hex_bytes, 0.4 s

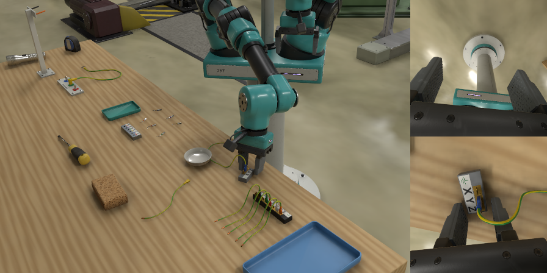R 77 757 1054, -10 98 -15, -86 -1 52, 36. L 236 528 1319, 0 100 0, -97 0 26, 94. Camera 1574, -3 53 85, 100 6 0

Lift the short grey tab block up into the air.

7FE80180C800800800FF0800800800800800800000
